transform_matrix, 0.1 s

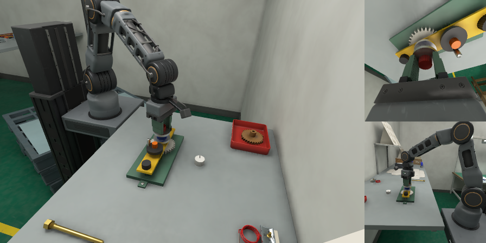R 430 -212 104, -1 0 -100, -29 -96 0, 34. Base. Camera 621 -750 482, -19 83 -53, 97 25 5
matrix: 0.956 -0.292 -0.006 0.430 -0.292 -0.956 0.003 -0.212 -0.007 -0.001 -1.000 0.104; gripper: 0.034
base: 0.000 0.000 0.000

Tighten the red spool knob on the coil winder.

matrix: 0.961 -0.275 -0.006 0.430 -0.275 -0.962 0.003 -0.212 -0.007 -0.001 -1.000 0.104; gripper: 0.042
